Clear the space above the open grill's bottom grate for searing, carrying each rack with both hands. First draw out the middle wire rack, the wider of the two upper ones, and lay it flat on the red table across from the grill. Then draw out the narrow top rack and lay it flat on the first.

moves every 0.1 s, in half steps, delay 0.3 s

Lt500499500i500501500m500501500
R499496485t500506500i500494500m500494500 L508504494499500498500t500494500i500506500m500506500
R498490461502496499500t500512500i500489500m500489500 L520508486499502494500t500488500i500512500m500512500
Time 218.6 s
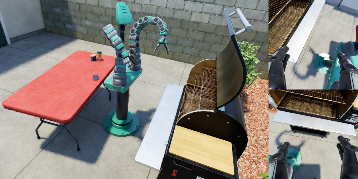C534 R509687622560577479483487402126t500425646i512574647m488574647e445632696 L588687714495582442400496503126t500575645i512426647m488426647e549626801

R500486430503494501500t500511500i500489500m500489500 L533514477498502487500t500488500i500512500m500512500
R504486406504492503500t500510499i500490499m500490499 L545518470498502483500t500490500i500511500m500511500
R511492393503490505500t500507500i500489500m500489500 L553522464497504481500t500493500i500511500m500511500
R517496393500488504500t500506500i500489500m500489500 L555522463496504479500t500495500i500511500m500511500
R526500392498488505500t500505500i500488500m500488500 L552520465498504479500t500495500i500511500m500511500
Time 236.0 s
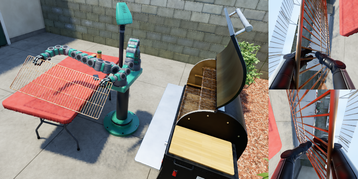C534 R270715648464514408505402483003t500488645i512508646m488509647e357709701 L438736602427507432495599516005t500513645i512489647m488494646e504682686

R463594503492512497500 L458548465491512500500
R464590487492510497500e483560484 L458540452491510500500
R466586477490510498500e483558480 L461538446491510500500
R469582478490510498500e486558478 L463540449491510500500
R477580478493508499500i500475485e489560479 L475546459493508504500
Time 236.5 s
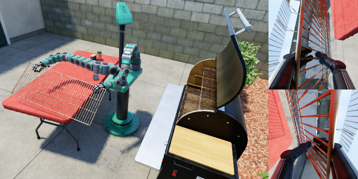C534 R259741656455514412498401485004t500487645i512507646m488509647e352726704 L423751596420509440502599513005t500514645i512489647m488493645e494696675

R487578491498508501500e495554485 L486552478496508505500
R499566512511506499500 L502554504498510505500
R510556529521504496500 L513558525500512504500
R513554534526502494500 L519558533504512503500
R514558536525502492500t500530483 L518558531505510502500t500467480i500532478
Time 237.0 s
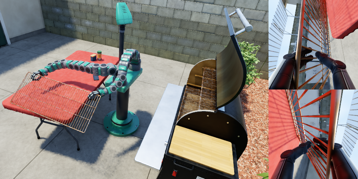C534 R252763651451515414493401487003t500488645i512507646m488509647e347740700 L414764585418512444507599511005t500513645i512489647m488494645e489711666

R511558530521500492500e502512504 L515560526505508502500
R508560525515500495500t500532482i500478487m500480489e496510506 L514560522503508501500
R508560521512500496500e495516507 L512560519503508501500
R506556517507500496500 L511554512503506501500t500468481i500529481m500508497
R505544513505500497500t500533480i500480489m500483490 L509542509502506499500
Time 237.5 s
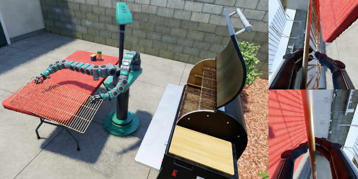C534 R255779659452535419486406468002t500487646i512506644m488506645e349743701 L417780593414514451507599515003t500512645i512491645m488493646e493721663

R503530510504500500500 L506528508
R503516505 L505512504t500468480i500526483
hold
Rt500533480i500481490m500484492
hold
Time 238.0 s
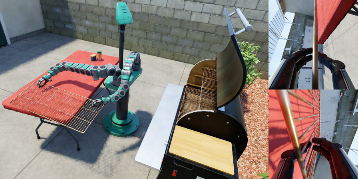C534 R257792663454541421484409462002t500486646i512505644m488505644e349748703 L419793596411515456508598516002t500512645i512493644m488493646e496731661

R498502501506498499500t500521490i500488495m500490496
Rt500504498i500498499m500498499
Rt500499500i500501500m500501500
Rt500499500m500502500
R499502498t500499499i500502500m500503500 Lt500467479i500525484m500510496
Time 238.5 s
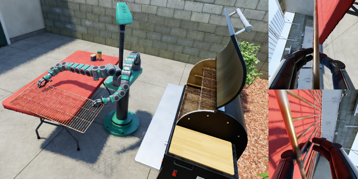C534 R257793663455543422484410460002t500485647i512505644m488505644e349749703 L419793596411515456508598517002t500512645i512493644m488493646e496732661

Rt500499499i500503500m500503500
Rt500497499i500508501m500507501
Rt500497499i500509502m500508502
Ri500508502m500508502
Rt500500499i500505502m500506502 Li500524485
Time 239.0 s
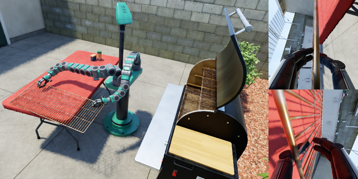C534 R257793663454543422484410460009t500481646i512508644m488508644e349749702 L419793596412515456508598516002t500512645i512493644m488493646e496732661

R504500507t500498498i500507501m500508501
R513498520497498499500t500492499i500511501m500512501 L500496500503500501500
R523494536t500484498i500516500m500516500
R533492551496496500500t500483499i500513500m500513500 L501496502504500500500
R537490560494496501500t500490500i500509500 L501498502t500467478i500522486m500511495
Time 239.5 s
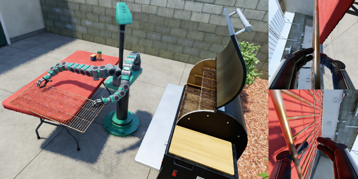C534 R257793664454543422484410460025t500477645i512519646m488519646e349749703 L419793596412515456508598517002t500512645i512493644m488492646e497732661

R539492563493496499500t500498501 L501502502503502501500
R540484552489494501500t500503501 L501512502
R541468519480490506500t500504501 L501520502503502501500i500521488m500512495
R538456494473490509500 L502528504504504500500
R535454480471490508500t500502500 L502530504i500519489m500514494
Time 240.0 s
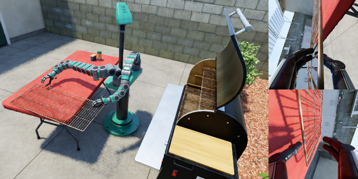C534 R266791678456539419485408464055t500461645i512533646m488533647e354748712 L419794596412516456508598519002t500512645i512494643m488491646e496732661

R530462480472492507500 L504528503
R522468486479494506500 L504522503503502501500
R515476490487494505500 L503518501504502500500
R509488495 L503512501
R504498498498498501500 L501504502502502499500t500466477i500518490
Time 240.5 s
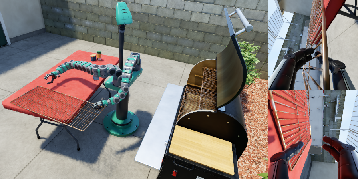C534 R276780676460517410493401485052t500464645i512534646m488534646e358747717 L420802597411517458509597521002t500512645i512495643m488491646e498738660

R500500500
hold
L502496499
Li500517491m500515494
hold
hold
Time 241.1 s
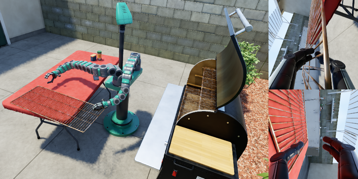C534 R277778674462512408495401489052t500465645i512534646m488534646e358747717 L420805597411518459509597522002t500512645i512495643m488491646e498741659

R501502502
hold
Li500516492
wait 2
L501500502t500477488i500510496m500509497
Lt500496498i500502499m500502499
Lt500501500i500499500m500499500
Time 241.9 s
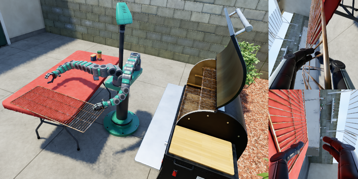C534 R277778675462512408495401489052t500465645i512534646m488534646e358747717 L420805597411518459509597522002t500512645i512495643m488491646e498742659

L500494500t500500499i500498500m500498500
Lt500498499i500496501m500496501
Lt500497498i500496500m500496500
Lt500501498i500490501m500491500
Lt500502498i500489502m500491500
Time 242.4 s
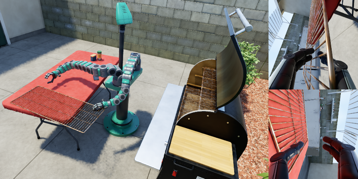C534 R277778675462512408495401489052t500465645i512534646m488534646e358747717 L420806597410517459509597522010t500520647i512494643m488490646e499742659

Lt500501498i500490503
Li500493502
L505500502t500503499i500492502m500494500
L523500506t500509499i500488501m500490500
L547502512t500514499i500486501m500487500
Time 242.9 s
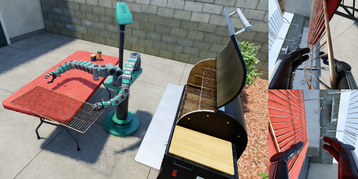C534 R277778675462512408495401489052t500465645i512534646m488534646e358747717 L420805597410517459508597522025t500524645i512482645m488480646e499742659

L569504521t500510500
L582506525t500504501i500494500
L590506526500500500500
L584502524500500500500
L572502522
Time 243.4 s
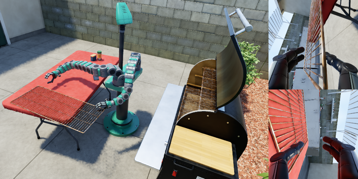C534 R277778675462512408495401489052t500465645i512534646m488534646e358747717 L431805600411518459509597522051t500536644i512468647m488467646e505739659

L553502516
L527502509
hold
hold
hold
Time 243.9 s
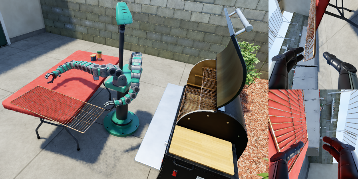C534 R277778675462512408495401489052t500465645i512534646m488534646e358747717 L449806605411518458509597522052t500535645i512466647m488466646e521737661

R499494467504494503500e492488484 L517492498504496498500
R496486430509488504500 L534484496509490495500
R497478389514480506500 L553476493513486491500e527440513
R501472365517476507500 L563472495517484489500e531430518
R508468352518476509500 L571466498520480490500e537422524
R514466356517476512500 L570462500520478490500e531420529
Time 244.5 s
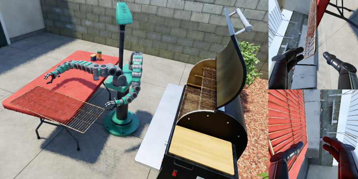C534 R277777668465514407498401486052t500465645i512534646m488534646e357745714 L453804605412520456510596525052t500535645i512466647m488466646e523733662

R523466356516476510500 L572460501519478488500e522418534
R531464358513478509500 L575462507517478489500e527420536
R540464358513478509500 L576460508517478489500e529424539
R545464360512480510500 L576462513517478489500
R551464362511480508500 L575462516517476489500
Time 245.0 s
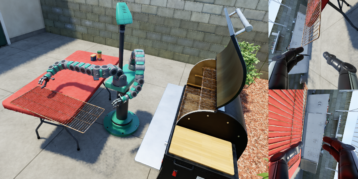C534 R280769631485527405510405471052t500465645i512534646m488534646e352737690 L471796605424536446512590542052t500535645i512466647m488466646e531714668

R557466365510480506500 L576462517515476490500
R562470370507480505500 L575464520514476488500
R569470371507482505500 L574462523512476489500
R572468373506482504500 L574464525512476489500
R576466376506482504500 L574460525511476490500
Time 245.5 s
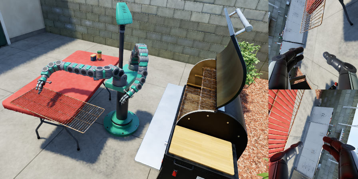C534 R292760595500537407523410464052t500465645i512534646m488534646e354729664 L492787608440550438509582557052t500535645i512466647m488466646e538695679

R581466380505482504500 L573464528511474490500
R588468381504482503500 L572462531509474491500
R592470386504484503500e544468419 L573464533510474493500
R596468388504484503500 L574462532510474493500
R600470393503484501500 L575462529509474491500
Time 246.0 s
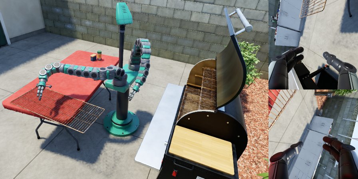C534 R312752561514542411533413464052t500465645i512534646m488534646e362722641 L512777614459561432503575566052t500535645i512466647m488466646e543679692

R602472396503484501500 L574466527508476489500
R608470400503484501500 L579466523507476487500
R611468405503484501500 L581466517507476487500
R617468411500484500500 L585466513507476487500
R618472415502484499500 L589466511506476486500
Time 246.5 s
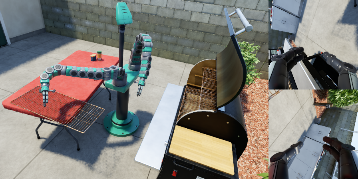C534 R337744532527545415539414467052t500465645i512534646m488534646e375715620 L532768622480568429493571570052t500535645i512466647m488466646e546667706

R623474419502484499500 L589464511504476487500
R626474425502484499500 L588462509504476487500
R628472430502484499500 L589460511504476487500
R630472434502484499500e569466451 L588462514503476487500
R633470439501484497500 L584462515503476487500
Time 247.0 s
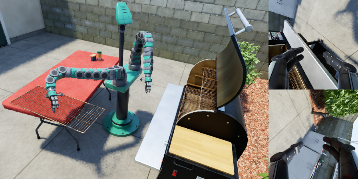C534 R368736509539547421544415471052t500465645i512534646m488534646e391708602 L555759626503573431485568572052t500535645i512466647m488466646e547659713

R636470446501486497500 L585464517503474487500
R637474452504486498500 L581462517501474488500
R639474456503484496500 L582462519501474488500
R640474462501484497500 L581462522501476488500
R645474467501484497500 L581460522501476488500
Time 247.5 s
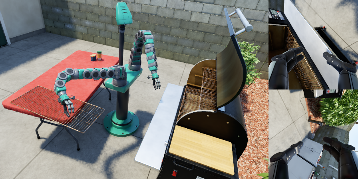C534 R403729492550547428546415476052t500465645i512534646m488534646e410700590 L578749630525573436477568569052t500535645i512466647m488466646e547653717

R645476471503484496500e570462475 L578458521499476489500
R643478477503484496500e566460480 L577460524498474487500
R646474482503484496500e568460483 L576462526498474487500
R646478486503486496500 L574462527497476490500
R647478488503486496500 L572462526497476490500
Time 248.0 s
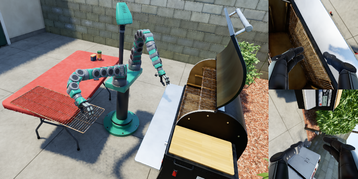C534 R441722482561547437547414481052t500465645i512534646m488534646e429693581 L600739635544570444469571564052t500535645i512466647m488466646e546650718

R647476493502486495500 L571460529496476488500
R648478499502486495500 L569460530496476488500
R649480502502488495500 L570462532495478489500e506500495
R644480505502490495500 L567464531495478489500
R649482510502488495500 L566466532497478490500
